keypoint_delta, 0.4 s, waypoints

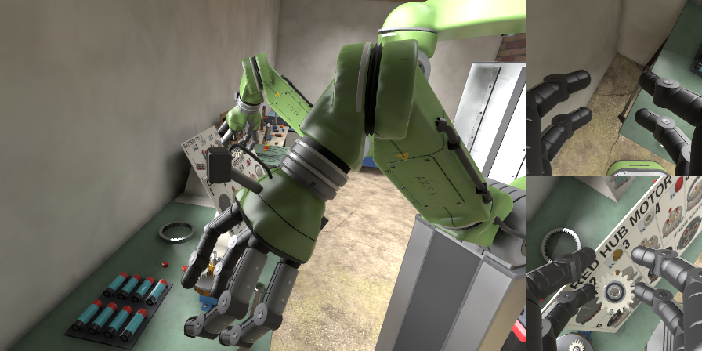R -68 222 807, -22 85 48, 91 0 42, 29, tips 18 -23 147, 18 22 146, -18 24 147, -18 -25 147. L -36 217 206, -54 82 -18, -32 0 95, 39, tips 19 28 146, 18 -28 147, -18 -28 147, -18 28 146. Base. Camera 564, 3 36 93, 100 -8 0

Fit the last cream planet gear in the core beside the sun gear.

R503534408481502473478502496t500500500i500500500m500482495r500518495 L500500500t500500500i500500500m500500501r500500500 B500500500
